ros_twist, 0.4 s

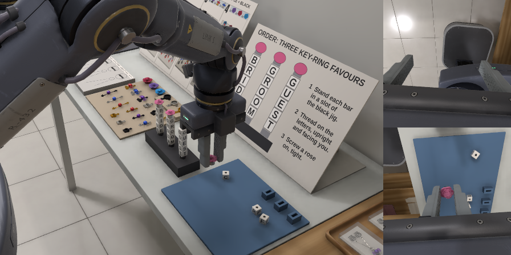R 538 -89 115, 0 0 -100, 99 13 0, 21. L 262 217 230, 0 0 -100, 0 -100 0, 110. Base. Camera 230 -654 615, 35 75 -56, 91 -42 0

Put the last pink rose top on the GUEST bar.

right_twist: {linear: {x: -0.003, y: 0.101, z: 0.027}, angular: {x: 0.01, y: 0.00, z: 1.82}}
right_gripper: {position: 0.000}
left_twist: {linear: {x: 0.000, y: 0.000, z: 0.000}, angular: {x: 0.00, y: 0.00, z: 0.00}}
left_gripper: {position: 0.110}
cmd_vel: {linear: {x: 0.000, y: 0.000}, angular: {z: 0.000}}
